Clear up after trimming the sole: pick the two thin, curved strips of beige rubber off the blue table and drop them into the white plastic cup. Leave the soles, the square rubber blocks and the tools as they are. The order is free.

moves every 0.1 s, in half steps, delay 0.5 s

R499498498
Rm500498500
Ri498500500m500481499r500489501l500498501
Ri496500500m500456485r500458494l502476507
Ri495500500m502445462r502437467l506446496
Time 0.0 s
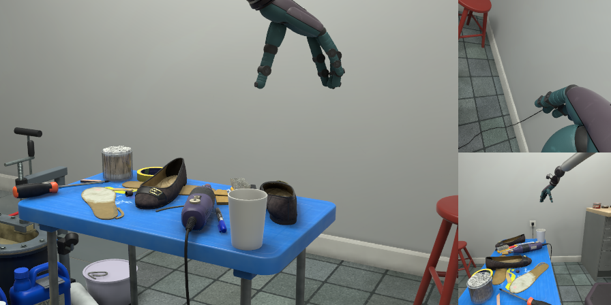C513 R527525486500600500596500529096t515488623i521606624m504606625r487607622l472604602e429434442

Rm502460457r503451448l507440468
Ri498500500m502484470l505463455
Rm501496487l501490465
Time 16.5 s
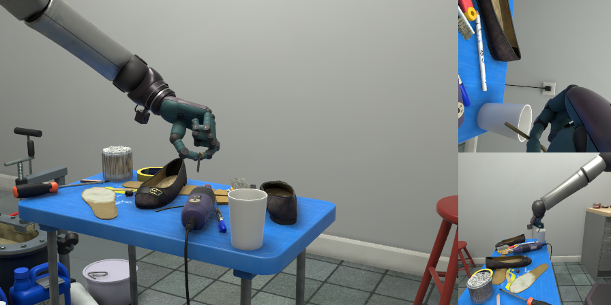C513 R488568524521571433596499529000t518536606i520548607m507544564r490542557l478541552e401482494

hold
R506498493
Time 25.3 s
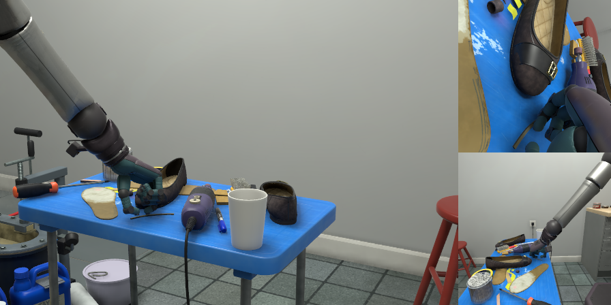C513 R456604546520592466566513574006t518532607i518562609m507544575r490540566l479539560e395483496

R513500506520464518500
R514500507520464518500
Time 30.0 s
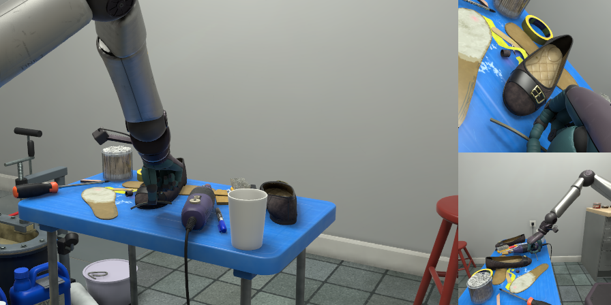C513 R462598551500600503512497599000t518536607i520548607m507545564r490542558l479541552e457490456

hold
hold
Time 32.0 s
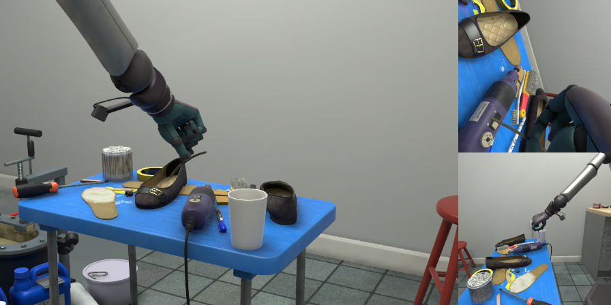C513 R483570533550587495512499599000t518536607i520548607m507545564r490542558l479541552e430462451

R573490435494500453500
R573490435494500457500
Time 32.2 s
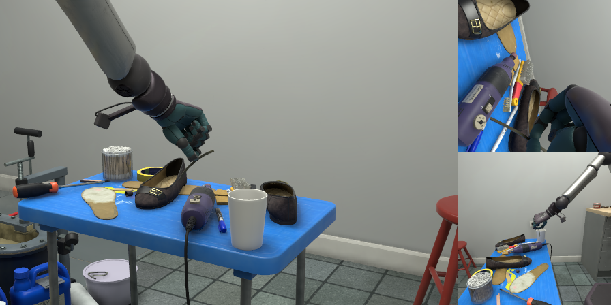C513 R488569530559581494512499599000t518536607i520548607m507545564r490542558l479541552e434463448

R567490441494500464500
R556492450495500472500
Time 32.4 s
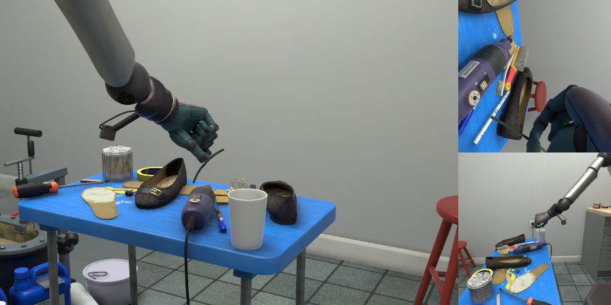C513 R494568525569572492512499599000t518536607i520548607m507545564r490542558l479541552e437464445

R534494467497500482500t500505498
R518496480
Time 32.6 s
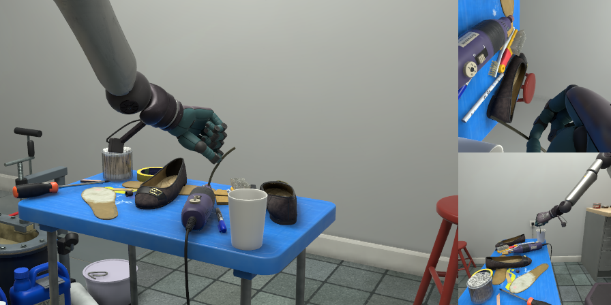C513 R500567520578561491512499599000t518536607i520548607m507545564r490542558l479541552e439466442

hold
Ri501496497
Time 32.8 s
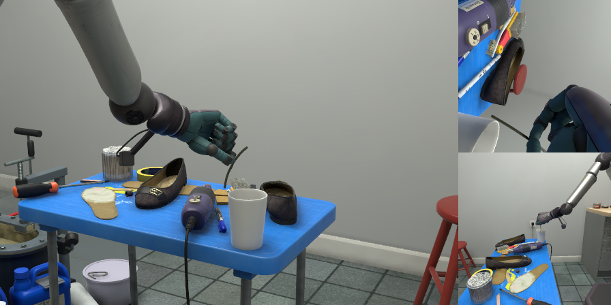C513 R506566515585551490512500599000t518536607i520548607m507545564r490542558l479541552e442467440

hold
hold
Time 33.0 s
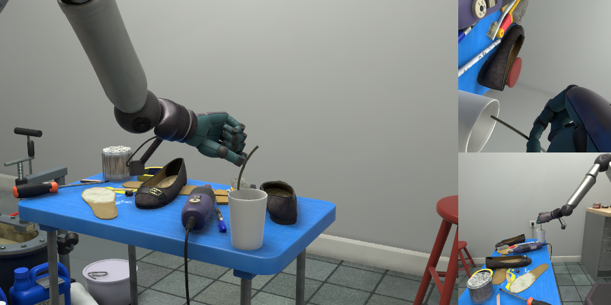C513 R511565511589545489512500599000t518536607i520548607m507545564r490542558l479541552e444469438

R499516498e524522490
R500534500e559554464
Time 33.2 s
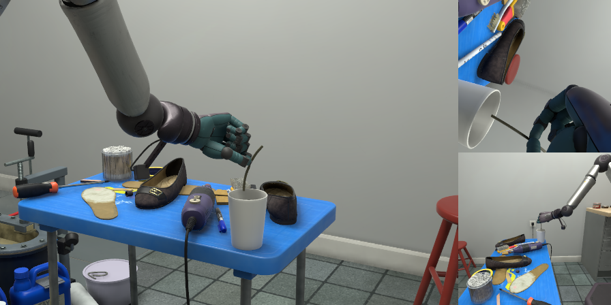C513 R512565510590542489512500599000t518537607i520548607m507545564r490542558l479541552e445469437

R499544498e586584434
R498544501500500500500e602618404
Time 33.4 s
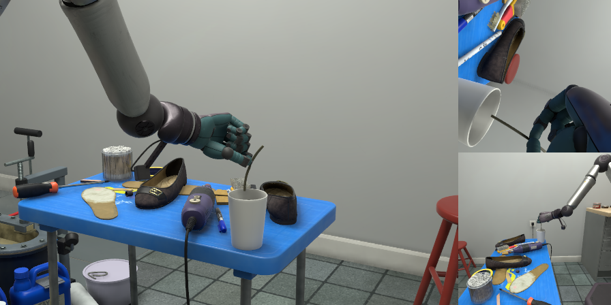C513 R513565510590542489512500599000t518537607i520548607m507545564r490542558l479541552e445469437

R497534499e609664369
R501524497500502500500e593672375
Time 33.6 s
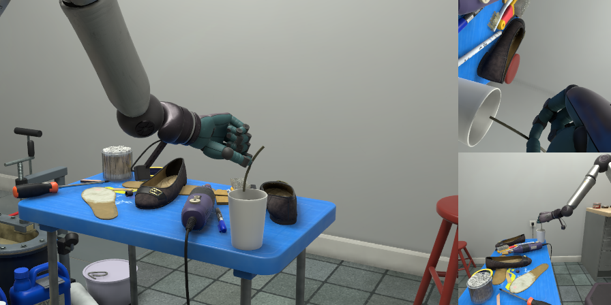C513 R513565510590542489512500599000t518537607i520548607m507545564r490542558l479541552e445469437

R506518493e560634412
R505514496500502500500e530578460
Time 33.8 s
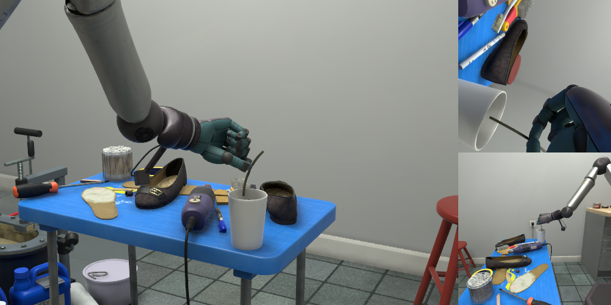C513 R513568510590542489512500599000t518537607i520548607m507545564r490542558l479541552e449472436

Re512534487
hold
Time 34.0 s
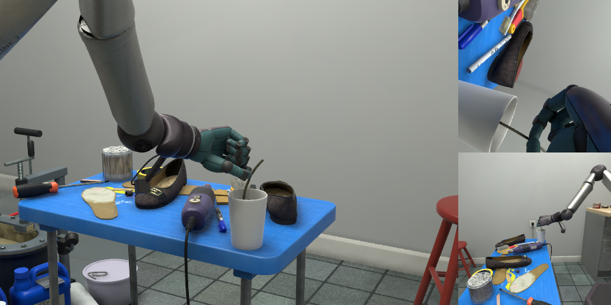C513 R512572510590543489512501599000t518537607i520548607m507545564r490542558l479541552e456480429

hold
hold
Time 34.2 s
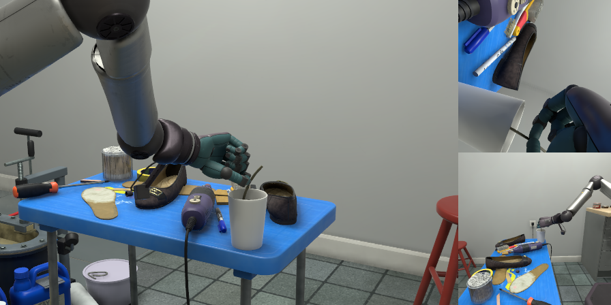C513 R512574510590543488512501599000t518537607i520548607m507545564r490542558l479541552e465494419

hold
hold
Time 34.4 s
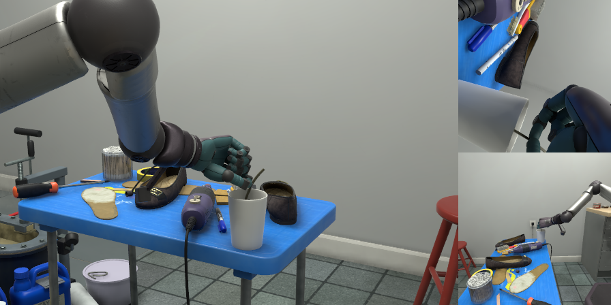C513 R513576510589543488513501599000t518537607i520548607m507545564r490542558l479541552e468502414

hold
Rt500500498i499503499m500499503r500499502l501500502
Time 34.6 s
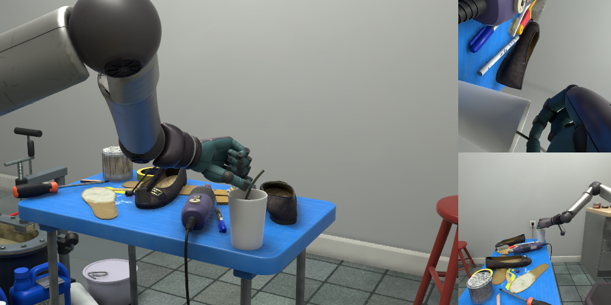C513 R513576510589543488513501599000t518537607i520548607m507545564r490542558l479541552e469504413

Rt500493501i498514501m499500506r500500504l501499504
Rt499488500i497520501m499500506r500499504l500499506
Ri498517501m500500502l500499505
Rm500500502r500500502l500499503
Rm500499504r500500502
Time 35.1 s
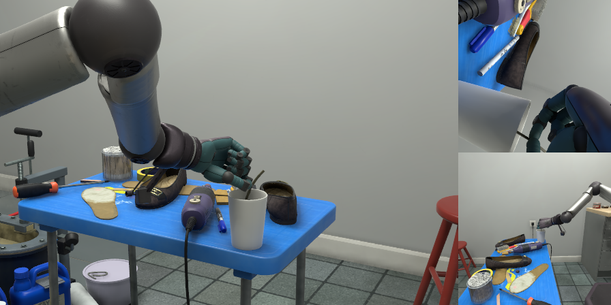C513 R513576510589543488513501599000t518537607i520548607m507545564r490542558l479541552e469504413

Rt500499500r500500502
R499494498501500502500r500500502
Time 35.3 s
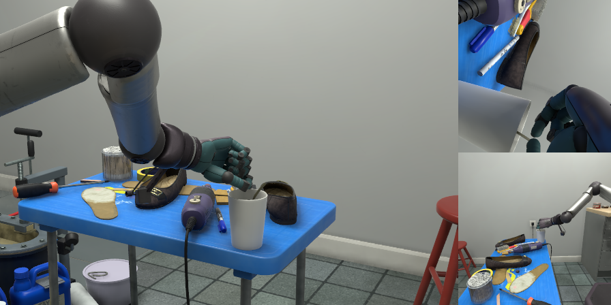C513 R513576510589543488513501599003t518533607i519557607m506544569r490542561l479540555e469504413

R499480496503498507500
R499462496505498517500r500499501
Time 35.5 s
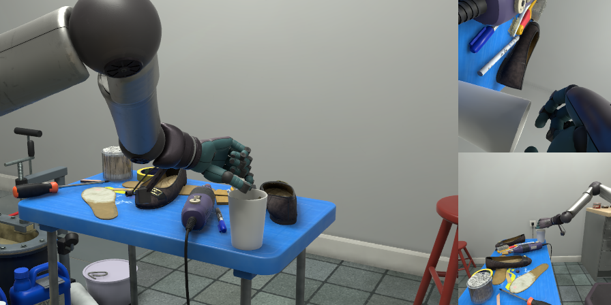C513 R513576510589543488513501599014t517527607i517567608m506544570r490541562l479540558e469504413

R499448496505500528500r500499501
R497442497505500539500
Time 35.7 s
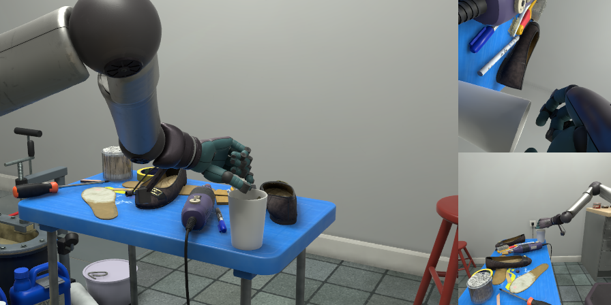C513 R513576510589543488513501599017t517525606i517570608m506544573r490541564l479539559e469504413

R497442499505500545500
R497444499506500549500
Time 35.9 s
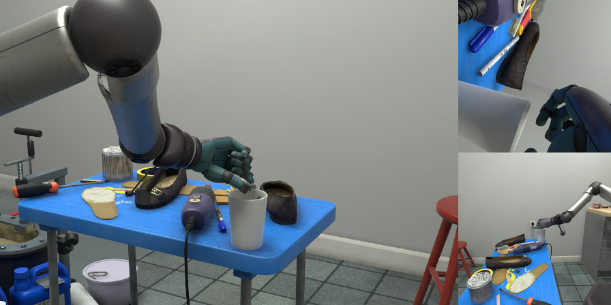C513 R513576510589544488513501599017t517525606i517570608m506543574r490541565l479539559e469504413

R497446499508500548500e443416503
R498446501509500550500e454438499
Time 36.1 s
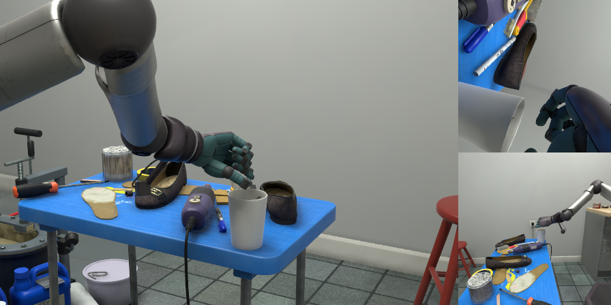C513 R513573510587548489512500599017t517525606i517570608m506543574r490541565l479539559e468501412

R500446500509502550500e473470487
R501444502509500550500e493500477
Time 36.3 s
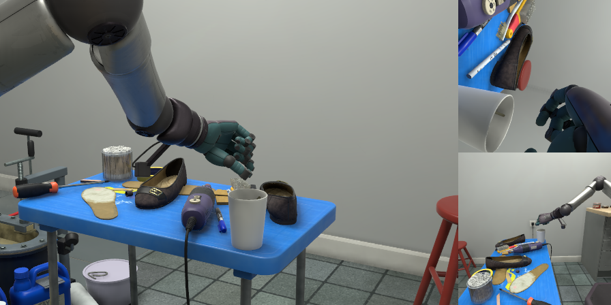C513 R513569509581557489513501599017t517525606i517570608m506543574r490540566l479539559e464495411

R497444503509500550500
R494444502508498548500
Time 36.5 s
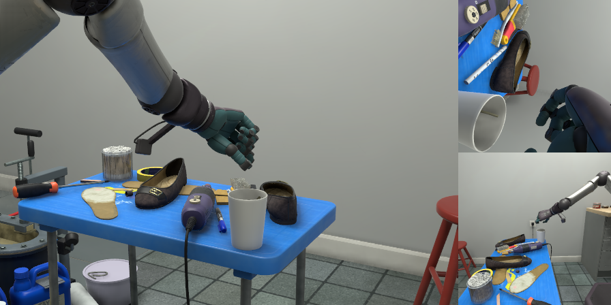C513 R512566509573568490512501599017t517525606i517570608m506543574r490540566l479539559e460488410

R494444500508498546500
R493448498507498540500
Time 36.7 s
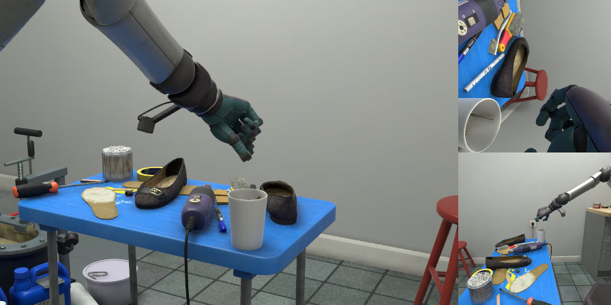C513 R512562509563577491513501599017t517525606i517570608m506543574r490540566l479539559e456481410

R495464498505498528500
R496480500
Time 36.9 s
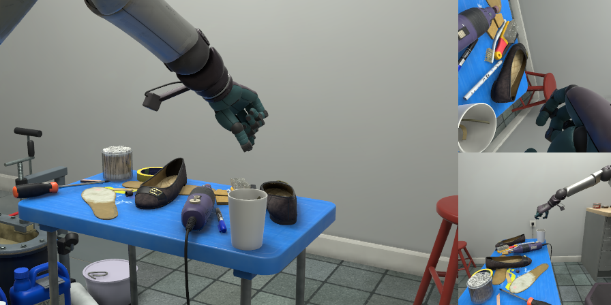C513 R512558509552585493513501599017t517525606i517570608m506543574r490540566l479539559e454480409

R497492499
hold
